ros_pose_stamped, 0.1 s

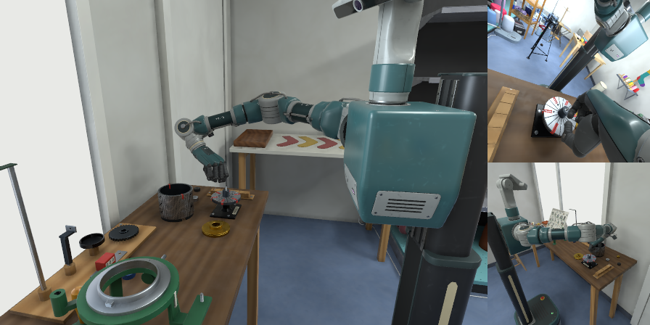R 490 -307 99, -11 6 -99, -89 43 12, 0, tips 17 37 106, 18 58 108, 6 43 73, -9 40 65, -21 39 59. Base. Camera 236 613 469, 16 -94 -29, -99 -17 0
pose: {position: {x: 0.4897, y: -0.3066, z: 0.0992}, orientation: {x: 0.529, y: -0.846, z: -0.052, w: 0.030}}
gripper: {position: 0.0000}
thumb: {thumb_x: 0.0172, thumb_y: 0.0370, thumb_z: 0.1064}
index: {index_x: 0.0184, index_y: 0.0576, index_z: 0.1077}
middle: {middle_x: 0.0063, middle_y: 0.0432, middle_z: 0.0732}
ring: {ring_x: -0.0094, ring_y: 0.0395, ring_z: 0.0654}
little: {little_x: -0.0209, little_y: 0.0389, little_z: 0.0590}
base: {forward: 0.0000, left: 0.0000, turn_left: 0.000}

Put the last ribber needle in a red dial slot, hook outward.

pose: {position: {x: 0.4941, y: -0.3231, z: 0.0984}, orientation: {x: 0.700, y: -0.712, z: -0.043, w: 0.046}}
gripper: {position: 0.0001}
thumb: {thumb_x: 0.0171, thumb_y: 0.0371, thumb_z: 0.1063}
index: {index_x: 0.0181, index_y: 0.0573, index_z: 0.1075}
middle: {middle_x: 0.0065, middle_y: 0.0433, middle_z: 0.0742}
ring: {ring_x: -0.0095, ring_y: 0.0397, ring_z: 0.0665}
little: {little_x: -0.0207, little_y: 0.0389, little_z: 0.0591}
base: {forward: 0.0001, left: 0.0000, turn_left: 0.000}
